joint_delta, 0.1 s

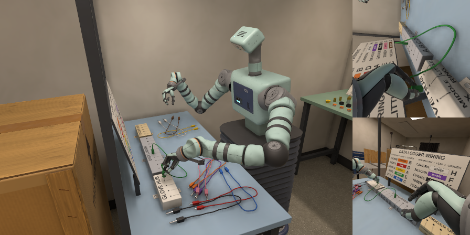R joints 26 32 24 124 113 -114 62, 437 -244 1058, 0 64 -77, 95 25 21, 14, tips 13 21 104, 13 58 105, 5 37 63. L joints 53 60 -52 100 66 -40 -22, 595 194 909, 62 14 -77, -26 97 -4, 2, tips 10 -27 105, 13 -46 106, 5 -38 53. Torso joints 248. Base. Camera 763 1023 1535, -25 -88 -40, -95 29 -5

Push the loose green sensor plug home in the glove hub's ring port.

R500500500500500500500501t500500500i500500500m500501500 L479500510502492538492498t504486496i502513495m500500500 B500500500
